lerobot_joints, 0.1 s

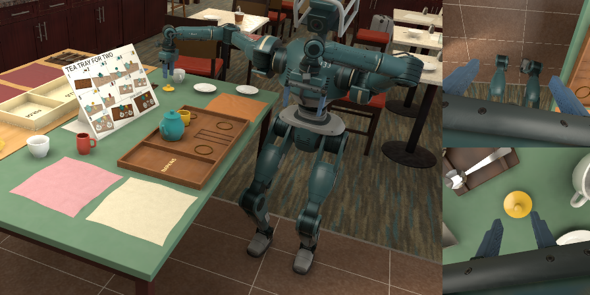R joints 87 128 -88 82 -87 90 -138, 68 -715 87, 1 0 -100, -100 -3 -1, 44. L joints 120 28 -94 99 -62 96 -109, 408 84 259, 0 0 -100, 0 -100 0, 110. Torso joints 330. Base. Camera 1682 444 810, -77 -40 -49, -49 87 8
{"right_j1.pos": 86.7, "right_j2.pos": 128.2, "right_j3.pos": -88.0, "right_j4.pos": 81.7, "right_j5.pos": -87.4, "right_j6.pos": 89.6, "right_j7.pos": -138.1, "right_grip.pos": 40, "left_j1.pos": 119.9, "left_j2.pos": 28.5, "left_j3.pos": -93.6, "left_j4.pos": 98.8, "left_j5.pos": -62.3, "left_j6.pos": 96.4, "left_j7.pos": -108.9, "left_grip.pos": 100, "t1.pos": 329.5, "forward.pos": 0.0, "left.pos": 0.0, "turn_left.pos": 0.0}

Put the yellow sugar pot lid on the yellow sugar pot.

{"right_j1.pos": 87.1, "right_j2.pos": 128.2, "right_j3.pos": -89.7, "right_j4.pos": 81.4, "right_j5.pos": -87.5, "right_j6.pos": 88.2, "right_j7.pos": -138.5, "right_grip.pos": 36, "left_j1.pos": 119.9, "left_j2.pos": 28.5, "left_j3.pos": -93.6, "left_j4.pos": 98.8, "left_j5.pos": -62.3, "left_j6.pos": 96.4, "left_j7.pos": -108.9, "left_grip.pos": 100, "t1.pos": 329.5, "forward.pos": 0.0, "left.pos": 0.0, "turn_left.pos": 0.0}
